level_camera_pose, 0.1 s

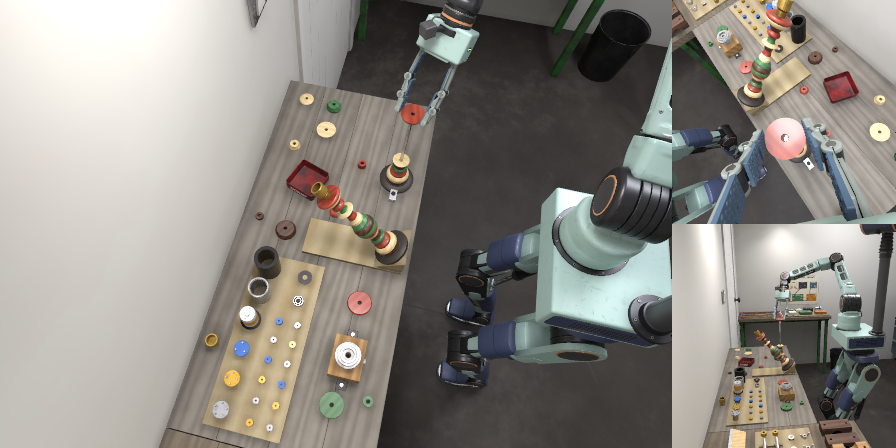R 179 788 641, -31 85 -43, -81 1 59, 51. Base. Camera 1077, 1 91 42, 100 -1 0
R545697410469585457419501559051 B500500500

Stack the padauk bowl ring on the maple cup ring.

R545699410469585457419501559040
